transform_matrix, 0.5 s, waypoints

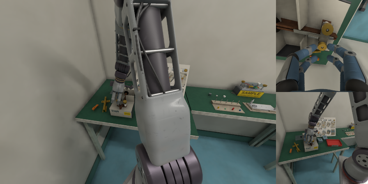R 727 -194 926, 21 20 -96, -69 72 0, 27, tips 18 -21 146, 18 22 146, -18 21 146, -18 -21 147. Base. Head -50 37. Camera 270 123 1388, 51 -62 -60, -77 -64 0
matrix: -0.688 -0.694 0.213 0.727 -0.664 0.720 0.200 -0.194 -0.292 -0.004 -0.956 0.926; gripper: 0.027; thumb: 0.018 -0.021 0.146; index: 0.018 0.022 0.146; middle: -0.018 0.021 0.146; ring: -0.018 -0.021 0.147
base: 0.000 0.000 0.000
head: -0.881 0.642

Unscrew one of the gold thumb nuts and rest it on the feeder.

matrix: -0.458 -0.877 0.144 0.723 -0.840 0.480 0.255 -0.190 -0.292 -0.004 -0.956 0.927; gripper: 0.005; thumb: 0.018 -0.014 0.145; index: 0.018 0.010 0.144; middle: -0.018 0.010 0.144; ring: -0.018 -0.010 0.144
